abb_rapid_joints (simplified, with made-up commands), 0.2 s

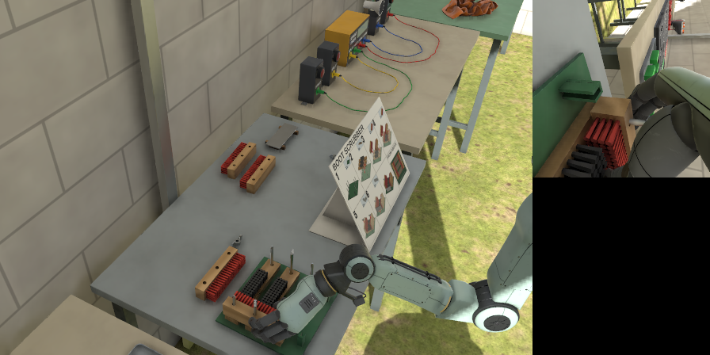R joints -23 -1 115 22 -61 -85, 562 262 872, 73 0 -68, -1 100 -1, 67, tips 19 13 148, 28 99 150, 5 99 150, -16 95 145. Torso joints 638. Base. Camera 199 940 1942, 38 -68 -63, -87 -50 1
MoveAbsJ [-23.0,-1.2,114.5,22.0,-60.9,-85.5], v10, fine, tool0;
g_MoveTo 67.2;
Set_thumb [18.9,12.6,148.4];
Set_index [27.7,98.9,149.8];
Set_middle [5.5,98.9,150.5];
Set_ring [-16.3,95.3,145.2];
Set_torso [637.8];
Set_base [0.0,0.0,0.0];

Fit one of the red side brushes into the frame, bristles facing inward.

MoveAbsJ [-23.1,-1.1,115.3,21.7,-61.7,-85.1], v30, fine, tool0;
g_MoveTo 70.0;
Set_thumb [19.7,10.2,148.4];
Set_index [27.6,99.8,149.7];
Set_middle [5.5,99.0,149.5];
Set_ring [-16.2,99.1,145.2];
